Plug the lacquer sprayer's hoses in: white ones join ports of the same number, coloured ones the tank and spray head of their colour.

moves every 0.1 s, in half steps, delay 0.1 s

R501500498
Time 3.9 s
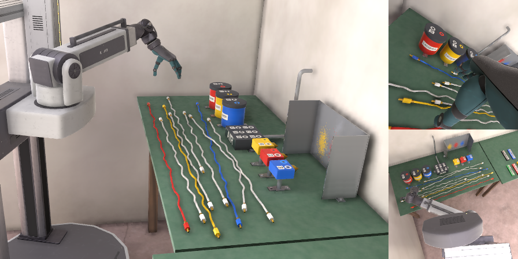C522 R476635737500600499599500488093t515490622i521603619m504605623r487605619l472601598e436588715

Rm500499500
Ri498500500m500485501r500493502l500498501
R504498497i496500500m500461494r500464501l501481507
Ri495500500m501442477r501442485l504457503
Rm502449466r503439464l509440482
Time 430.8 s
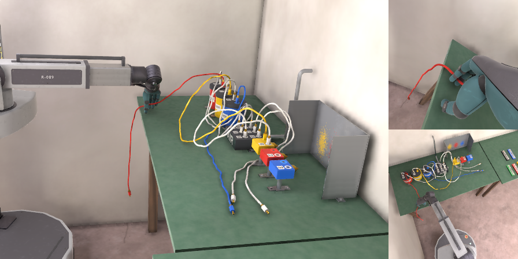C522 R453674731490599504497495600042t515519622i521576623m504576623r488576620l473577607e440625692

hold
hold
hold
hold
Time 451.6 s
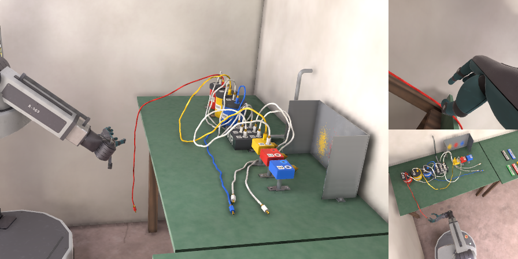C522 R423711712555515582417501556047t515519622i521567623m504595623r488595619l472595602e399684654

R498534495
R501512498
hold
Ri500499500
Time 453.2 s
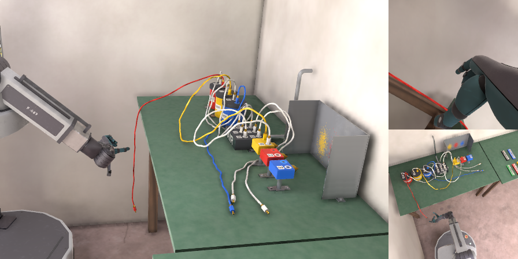C522 R422715711555516582417502555064t515490622i515603618m506537587r491532582l482532572e399687654

Rr501499497
Rr500500498
Rr500500499
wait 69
R501514498t500503500i499490501
R501524498t500507500i499481495
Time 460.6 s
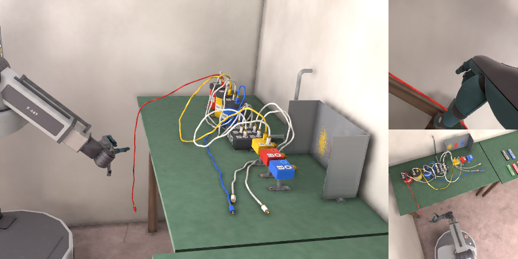C522 R422716711555516582417502555062t515491622i515601619m506536587r491532578l482532570e400688654

R501518498t500510500i500480489
R503506499t500511500i502485486
Rt500509497i502489491
Rt500511490i502490496
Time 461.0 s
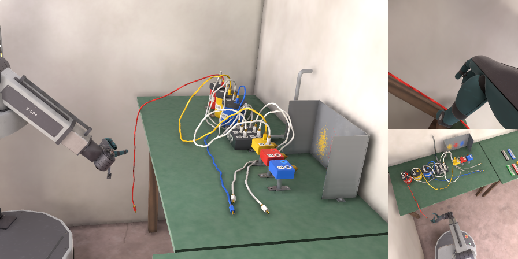C522 R423719711555516582417502555041t515502622i516580607m506536587r491532578l482532570e400691654

Rt500510487i501490499
Rt501511488i501494500
Rt501510492i500495500
R501500498t501510495i500497500
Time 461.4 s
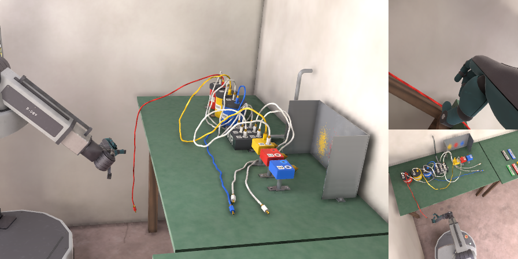C522 R423719711555516582417502555022t516515608i517570606m506536587r491532578l482532570e400690654

R501504498t501510497e501504498
R501510498t501502499i501498499e501510498
R501518498t501501500i501495498m500499498r500499498l501500499e500518500
R501524498t500500499i500500499m500500499r500500499l500500501e500524500
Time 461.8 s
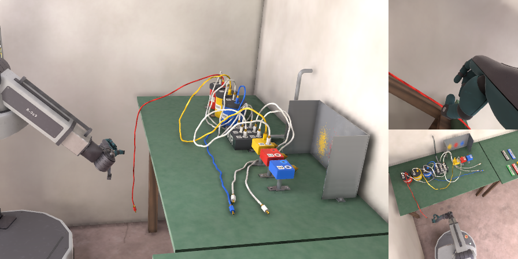C522 R423721711555516582417502555012t517524605i518567605m506536587r491532578l482532570e400693654

R501532498t500504499i499501500m500501500l500500501e500532500
R501538498t500502499i499500500m500501501l500500501e502538501
R501544498t501504499i501496499m500499498r500499497l501500498e502544501
R500548500t501502500i500501500m500500501r500499500l501500500e502550501
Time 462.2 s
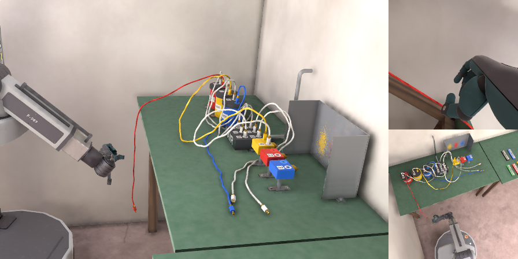C522 R422728711555516582417502555009t517527604i518566605m506536586r491532578l482532570e400701654

R500552500m500500501e502552501
R501550498i499503501r500500501e503550499
R501546498l500501501e503546499
R501544498e502544501
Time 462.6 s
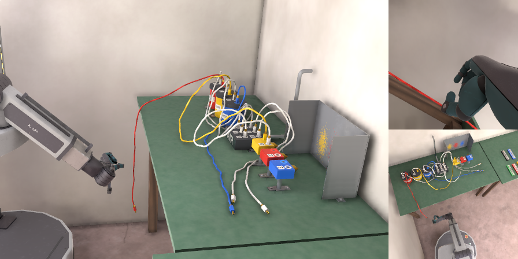C522 R422739711555516582417502555008t518528604i518567605m506536587r492531578l482532570e400712654

R503544499e502544501
R503546499e502546501
R501546498e502546501
R500546500e500546500
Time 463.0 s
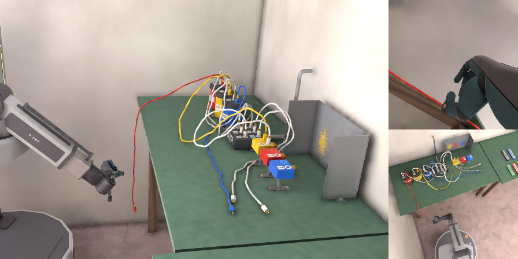C522 R423749711555516582417502555008t518528604i518567605m506536587r492531578l482532570e400722654

R500546500e500546500
R501546498e502546501
R501546498e503546499
R501542498e500544500
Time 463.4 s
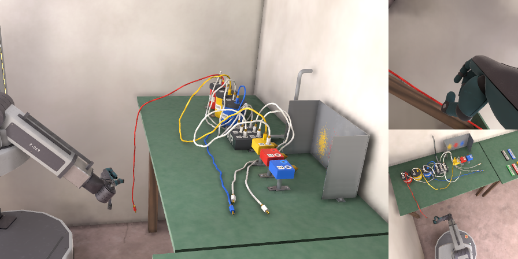C522 R423760711555516582417502555008t518528604i518567605m506536587r492531578l482532570e400732654

R501542498e500544500
R501544498e502546501
R500546500e502546501
R500546500e502546501
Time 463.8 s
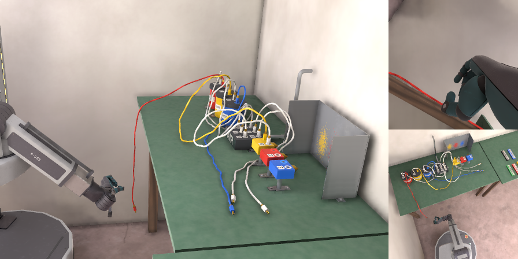C522 R423769711555516582417502555008t518528604i518567605m506536587r492531578l482532570e400742654

R501546498e502546501
R501546498e503546499
R500544500e502544501
R500546500e502546501
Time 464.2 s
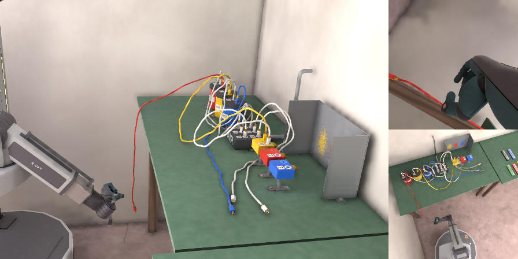C522 R422779711555516582417502555008t518528604i518567605m506536587r492531578l482532570e400752654

R501544498e503544499
R501544498e503544499
R500544500e502544501
R502546501e502546501
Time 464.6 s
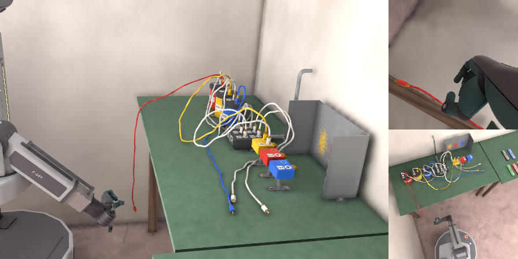C522 R422789711555516582417502555008t518528604i518567605m506536587r492531578l482532570e400762654

R503546499e503546499
R501546498e503546499
R500546500e500546500
R500542500e500544500
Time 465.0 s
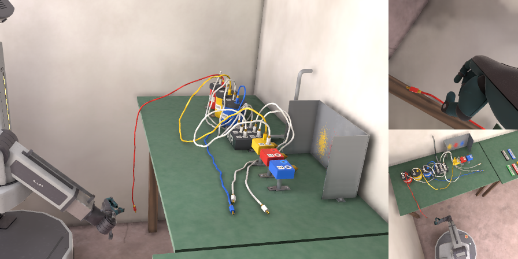C522 R423799711555516582417502555008t518528604i518567605m506536587r492531578l482532570e400772654

R501536498e500538500
R501530498e501530498
R500524500e500524500
R500516500e500516500
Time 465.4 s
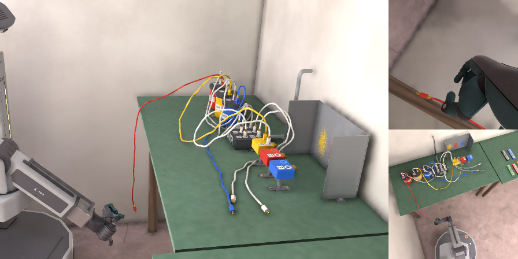C522 R423807711555516582417502555008t518528604i518567605m506536587r492531578l482532570e400779654

R500510500
hold
hold
hold
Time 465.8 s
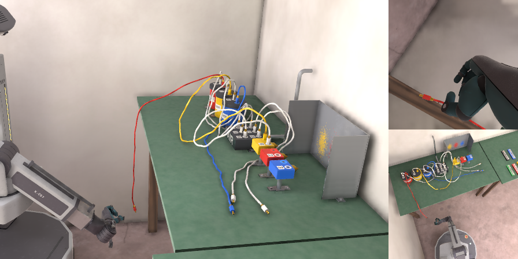C522 R423808711555516582417502555008t518528604i518567605m506536587r492531578l482532570e400780654

R519504521501498494500
R538506544503494486500
R547508557503494481500
R547510557504494479500
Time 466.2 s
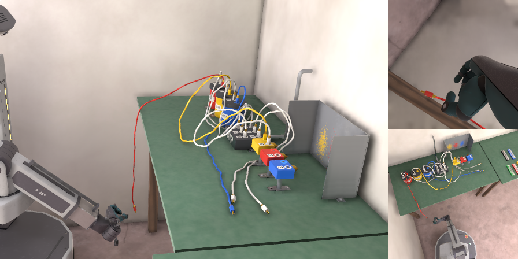C522 R429809719554510584416508553008t518528604i518567605m506536587r492531578l482533570e407782660

R542508550505494482500
R534506539504496488500
R518504522501498494500
hold
